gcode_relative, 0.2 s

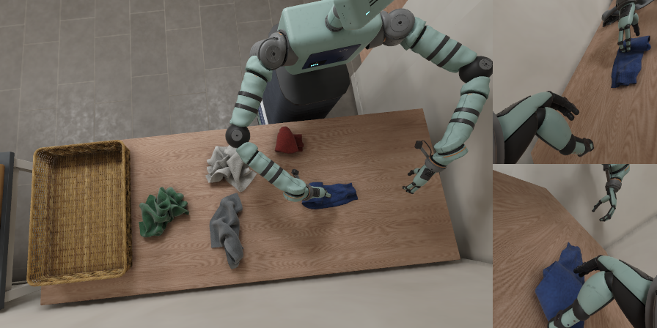R 583 -123 36, 4 11 -99, 30 94 12, 81, tips 13 -9 103, 18 85 106, 3 88 105. L 618 214 141, -1 0 -100, -82 57 0, 45, tips 12 -10 105, 18 -68 105, 3 -68 105. Base. Camera 620 -420 1186, -19 3 -98, 22 98 -1

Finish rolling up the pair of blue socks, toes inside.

T1 G91 G1 X0.4 Y-0.3 Z-8.7 A2.1 B-0.6 C0.0 S79.6
T1 M100 (thumb) -0.2 1.0 0.5
T1 M100 (index) -0.2 -2.9 0.9
T2 G91 G1 X0.0 Y-0.3 Z0.1
